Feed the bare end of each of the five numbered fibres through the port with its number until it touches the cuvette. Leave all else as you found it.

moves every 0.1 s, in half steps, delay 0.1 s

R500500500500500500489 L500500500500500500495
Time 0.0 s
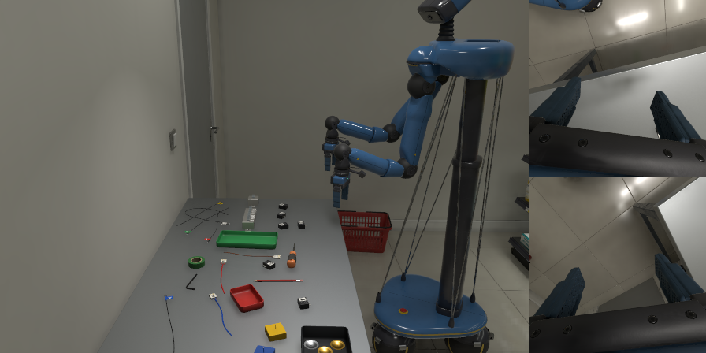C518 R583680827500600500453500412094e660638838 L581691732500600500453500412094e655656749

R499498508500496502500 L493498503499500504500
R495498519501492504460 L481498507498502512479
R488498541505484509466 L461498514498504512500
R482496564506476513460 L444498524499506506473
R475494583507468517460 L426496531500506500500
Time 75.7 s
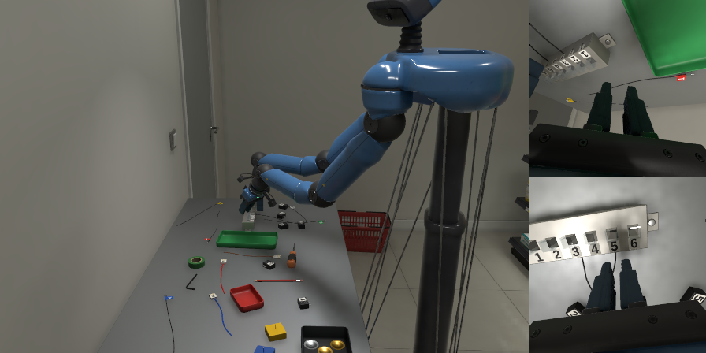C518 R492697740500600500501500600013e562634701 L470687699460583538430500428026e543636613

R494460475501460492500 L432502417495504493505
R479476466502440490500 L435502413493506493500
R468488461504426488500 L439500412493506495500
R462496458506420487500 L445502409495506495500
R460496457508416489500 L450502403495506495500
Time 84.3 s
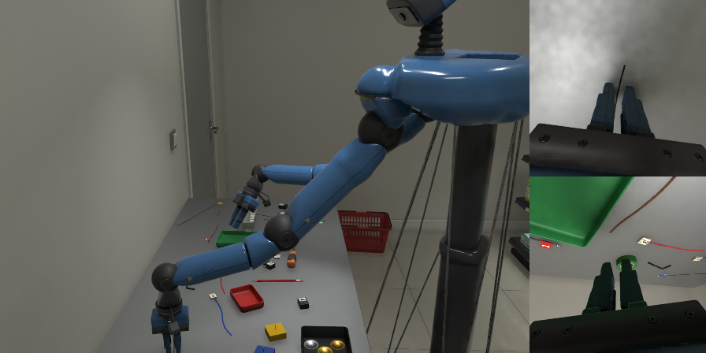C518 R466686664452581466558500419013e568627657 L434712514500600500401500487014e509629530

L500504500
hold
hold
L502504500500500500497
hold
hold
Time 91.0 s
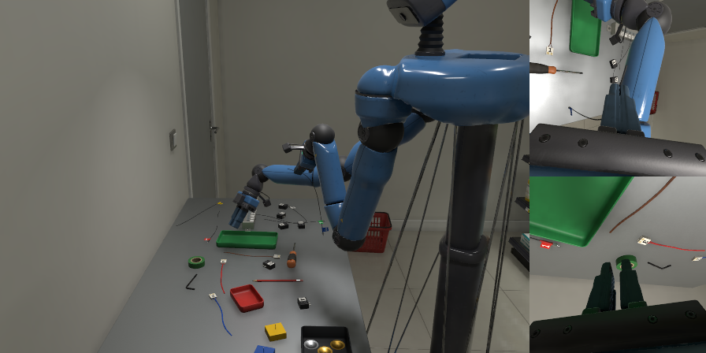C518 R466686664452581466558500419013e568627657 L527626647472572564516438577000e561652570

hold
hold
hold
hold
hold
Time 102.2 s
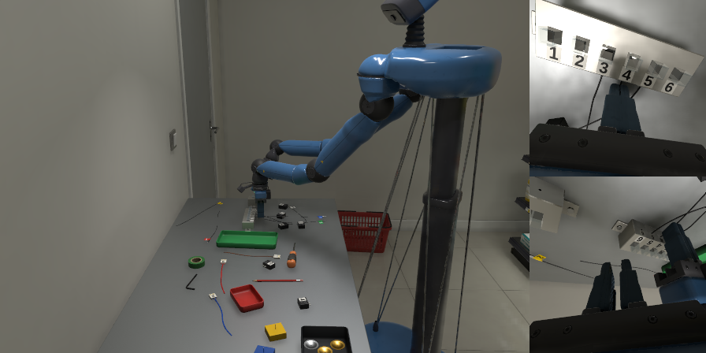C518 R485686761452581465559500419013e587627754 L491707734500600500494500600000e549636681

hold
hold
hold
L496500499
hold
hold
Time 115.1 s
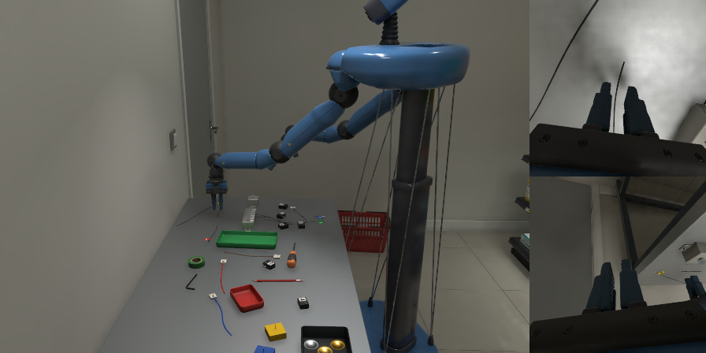C518 R502686848445581479536500407013e599627815 L441706756500600500600500495021e514630728

hold
hold
L500508498500500500497
L500518498
L500524498
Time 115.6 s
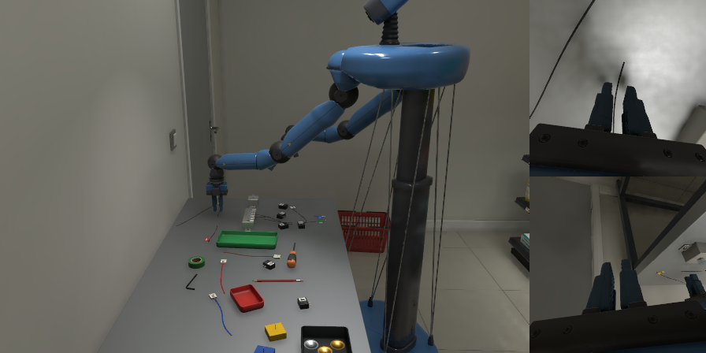C518 R502686848445581479536500407013e599627815 L442708755500600500600500495018e514629728

L500524498
L500516498
L500506500
L500502500500500500497
hold
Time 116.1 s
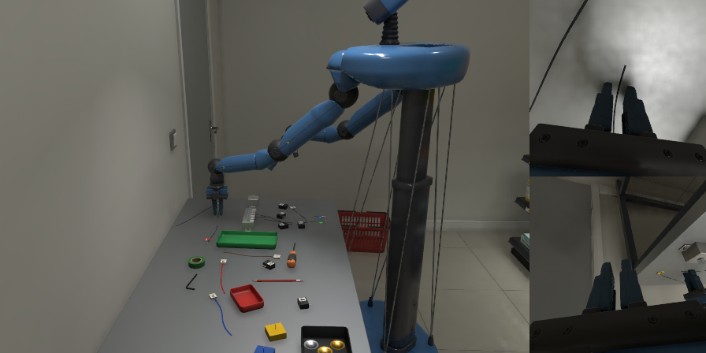C518 R502686848445581479536500407013e599627815 L442712755500600500600500495018e512627728

hold
hold
hold
hold
L500502500500500500497
hold
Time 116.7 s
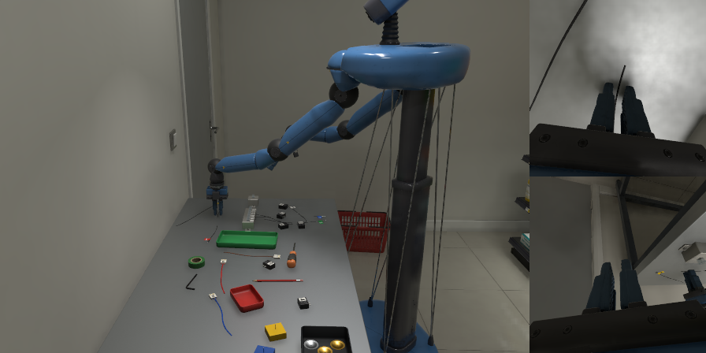C518 R502686848445581479536500407013e599627815 L442712755500600500600500495012e512627728

L500502500500500500497
hold
L500502498500500500497
hold
hold
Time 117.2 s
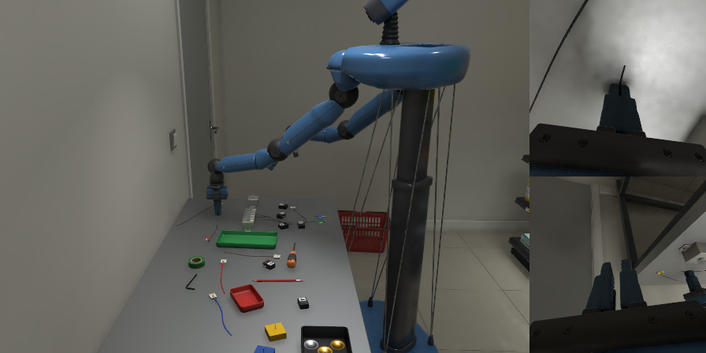C518 R502686848445581479536500407013e599627815 L442712755500600500600500495002e512627728

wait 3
L500494498
L501484496500500502500
L499464494503500509500
L499446492506500513500
L504430484506500515500
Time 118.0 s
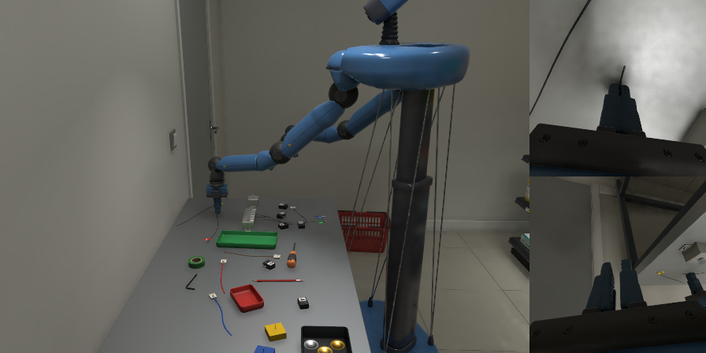C518 R502687848445581479536500407013e599627815 L441708754497600501600503495002e516632726

L507418479505502517500
L513412470505506519500
L517410458503512519500
L520414448499516518500
L523416441497520518500
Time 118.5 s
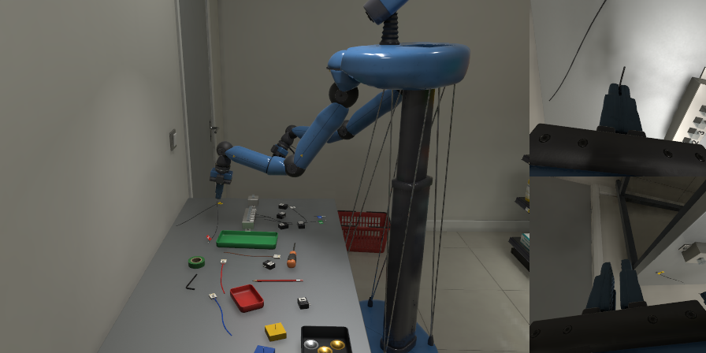C518 R502686848445581479536500407013e599627815 L444684746479598507597522489002e532645717

L523420433495522519500
L520424426493524519500
L514428421489522519500
L507432418487518520500
L501436413487518520500
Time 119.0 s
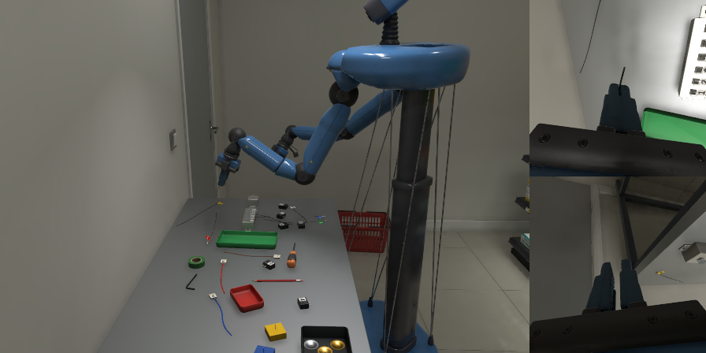C518 R502686848445581479536500407013e599627815 L449663726462592507587538469002e539650710

L497438413485516520500
L497432427483518520500
L498426445481520517500
L500418472479526519500
L502414498479532519500
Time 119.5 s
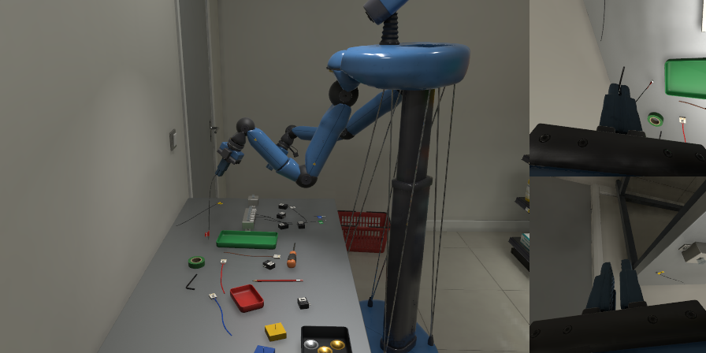C518 R502686848445581479536500407013e599627815 L449644707447585502571546447002e538649705

L506426525477538519500
L509444548475544516500
L514468567474548512500
L518486580472552508500
L521496586470556508500
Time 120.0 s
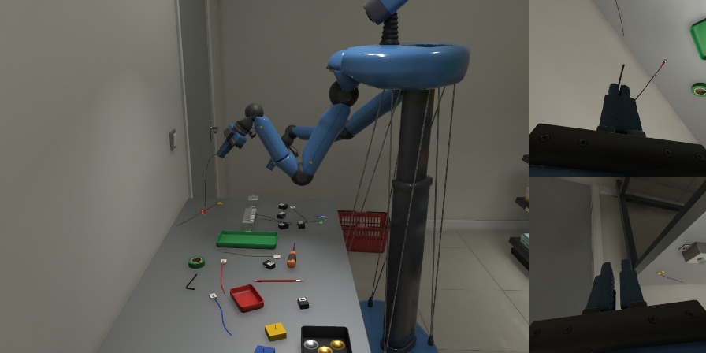C518 R502686848445581479536500407013e599627815 L452629719436577508536538415002e536648709

L523498587471556506500
L527498585472556508500
L530498584472556510500
L534498580472556510500
L538498579472556510500
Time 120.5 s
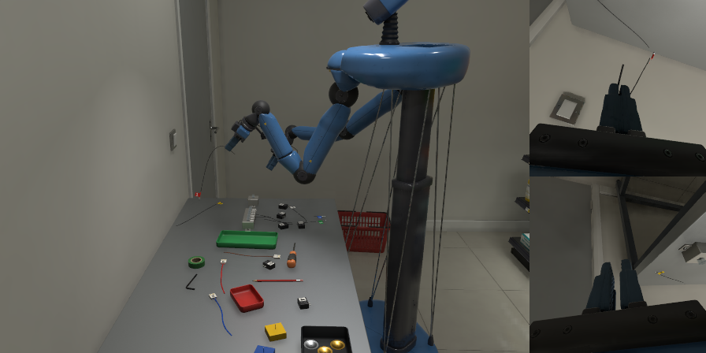C518 R502686848445581479536500407013e599627815 L458628740437576519488515402002e539649715

L540500579472556512500
L543500577474556514500
L545498574475556514500
L548498570475554516500
L552498569475554516500
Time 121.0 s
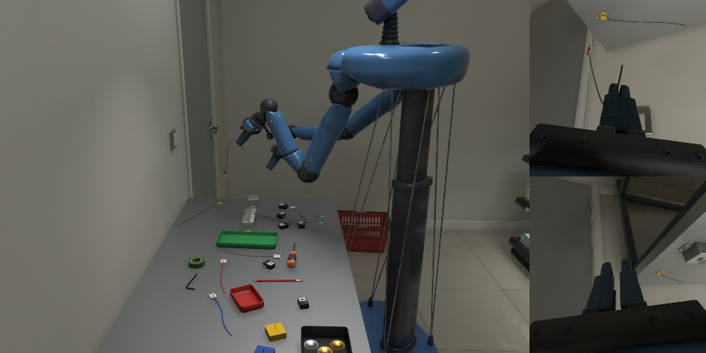C518 R502686848445581479536500407013e599627815 L470628762442575532440486422002e544650721

L554498567475556516500
L557498563475556518500
L559498562477556521500
L561498560479554521500
L564498557479554521500
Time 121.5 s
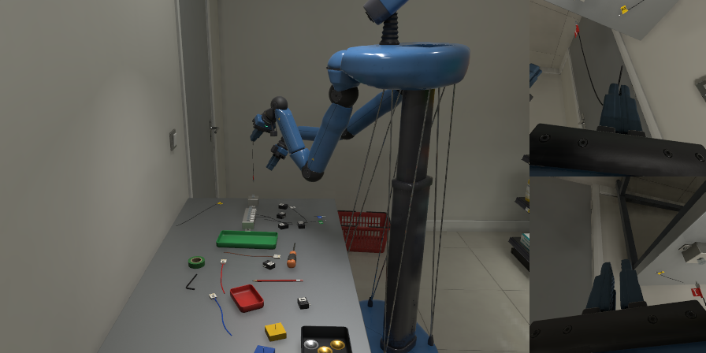C518 R502686848445581479536500407013e599627815 L485628780448574543415459468002e549650726

L565498553478556523500
L565498551480556523497
L567500549480554523500
L572500548482554526500
L572498542484556526500
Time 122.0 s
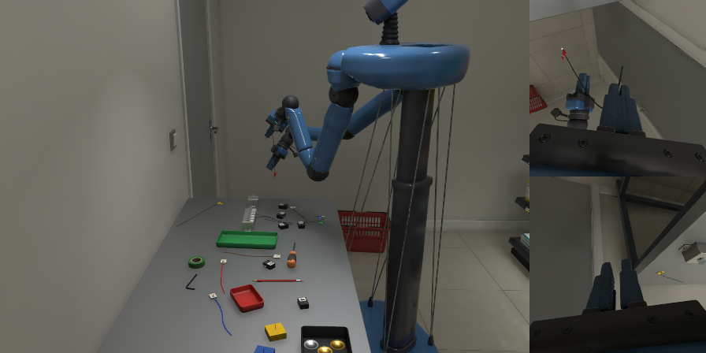C518 R502686848445581479536500407013e599627815 L505627796458573554427438527001e557651729

L573498538484556526500
L575498536484554528500
L576498534486554528500
L576498530487554528500
L579498528487554528500
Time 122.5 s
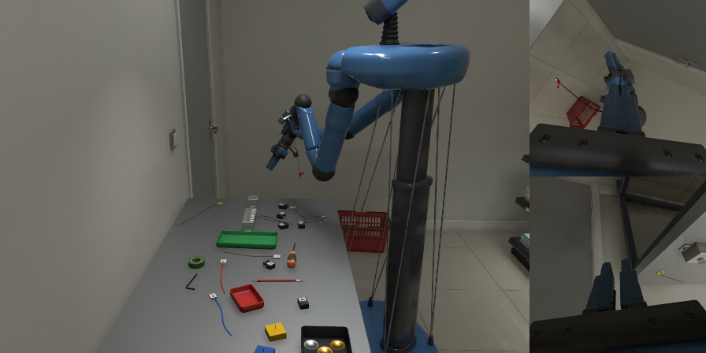C518 R502686848445581479536500407013e599627815 L525627806469572562470431566001e563652731

L579498524489554529500
L578498520489554529500
L571500515492548527500
L559500513494542523500
L543498509496530516500
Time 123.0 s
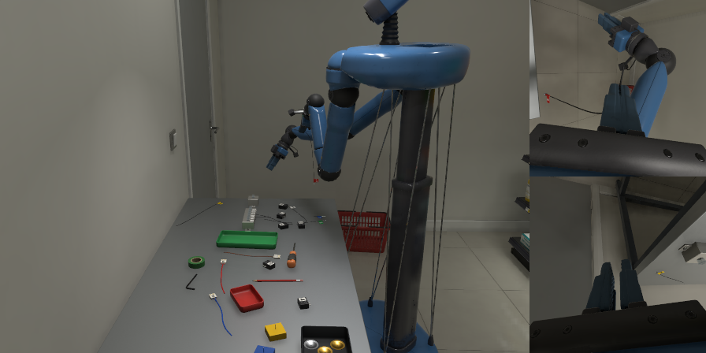C518 R502686848445581479536500407013e599627815 L544627811480572567519436575001e567652731

L527498506498518510500
L512500504499508504500
hold
hold
hold
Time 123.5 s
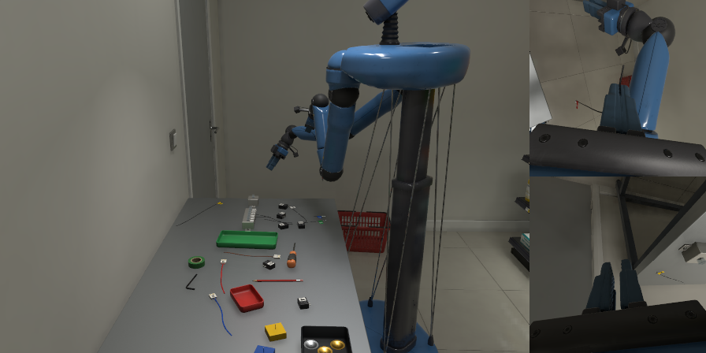C518 R502686848445581479536500407013e599627815 L551627813484572568536440571001e569653731

hold
hold
hold
hold
B499501500
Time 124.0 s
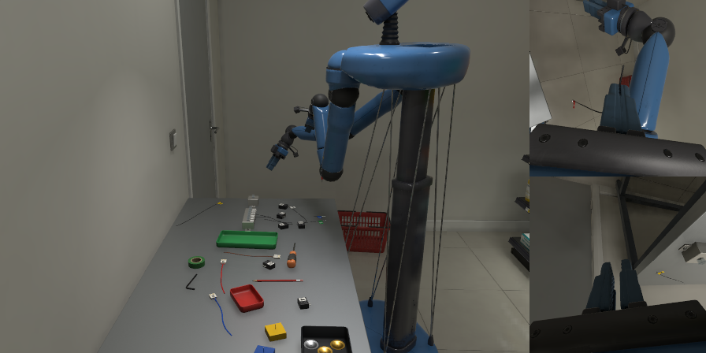C518 R502686848445581479536500407013e599627815 L551627813484572568536440571001e569653731

B496504503
L500498498 B490509507
B483514512
B476520516
B470525520
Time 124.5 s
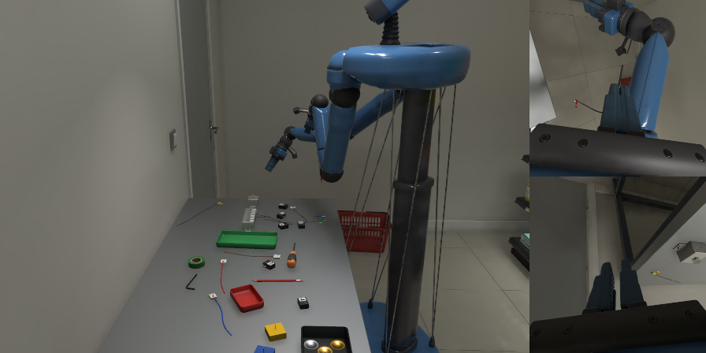C518 R500687841446581477538499407013e597627809 L549627807483572567535440573001e569652725

B466529523
B462531526
B460533528
B459534528
B459534528
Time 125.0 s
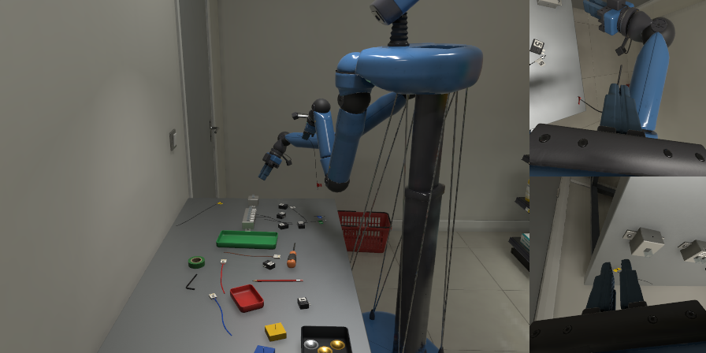C518 R490686798448581472547500412013e591627774 L543627769476572566527440575001e572652687

B460533527
B463530526
B466527523
B471524520
B477520516
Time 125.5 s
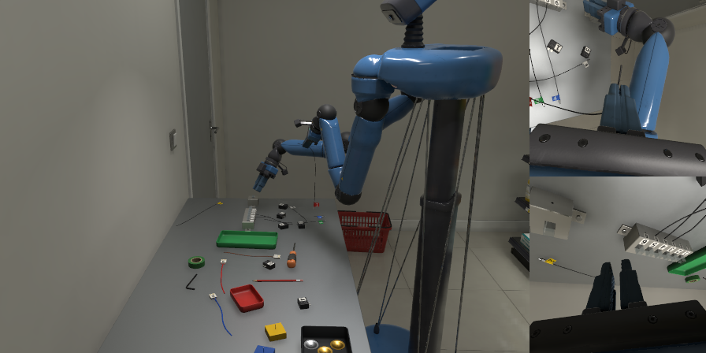C518 R486686760451581468555500416013e588627750 L542627736470571563520440577001e577652662

B484514512
B490508507
hold
hold
B500500500
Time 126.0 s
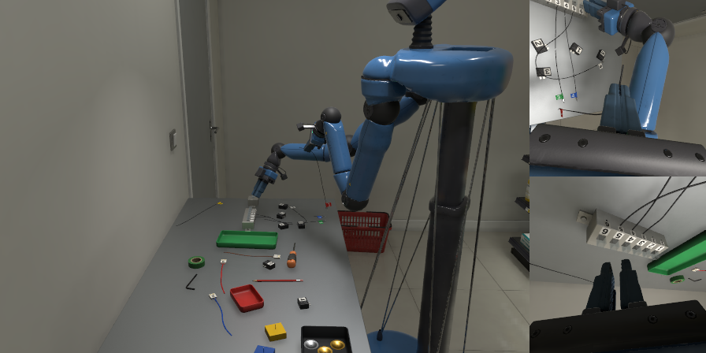C518 R486686745452581466558500418013e588627738 L542627723468571562517440578001e580652649

hold
hold
hold
hold
hold
